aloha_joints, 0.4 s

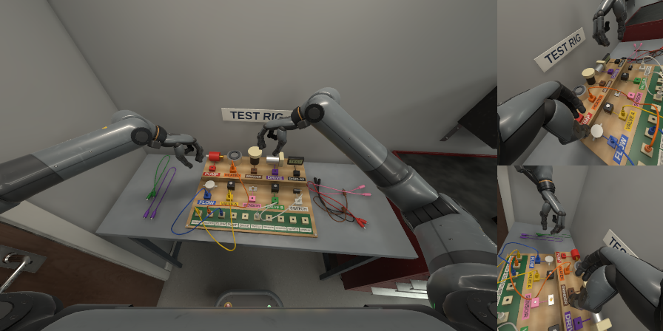R joints 41 46 -29 110 78 -75 8, 560 -72 243, -19 19 -96, 64 77 3, 36, tips 17 20 124, 26 73 125, 6 73 124, -13 40 67. L joints 37 79 -40 118 93 -50 8, 539 198 199, -17 -20 -97, -79 61 1, 22, tips 17 -28 123, 25 -66 124, 6 -66 124, -13 -40 67. Torso joints 750. Base. Head 0 49. Camera 129 0 642, 66 0 -75, 0 -100 0
[0.652, 1.386, -0.705, 2.057, 1.626, -0.879, 0.146, 0.23, 0.017, -0.028, 0.123, 0.025, -0.066, 0.124, 0.006, -0.066, 0.124, -0.013, -0.040, 0.067, 0.717, 0.808, -0.501, 1.923, 1.367, -1.302, 0.131, 0.38, 0.017, 0.020, 0.124, 0.026, 0.073, 0.125, 0.006, 0.073, 0.124, -0.013, 0.040, 0.067, 0.750, 0.000, 0.000, 0.000, 0.000, 0.848]

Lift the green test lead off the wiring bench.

[0.735, 1.348, -0.766, 1.974, 1.443, -0.962, 0.478, 0.23, 0.017, -0.027, 0.123, 0.025, -0.066, 0.124, 0.006, -0.066, 0.124, -0.013, -0.040, 0.067, 0.732, 0.819, -0.470, 1.930, 1.402, -1.328, 0.158, 0.38, 0.017, 0.020, 0.124, 0.025, 0.073, 0.125, 0.006, 0.073, 0.124, -0.013, 0.040, 0.066, 0.750, 0.000, 0.000, 0.000, 0.000, 0.848]
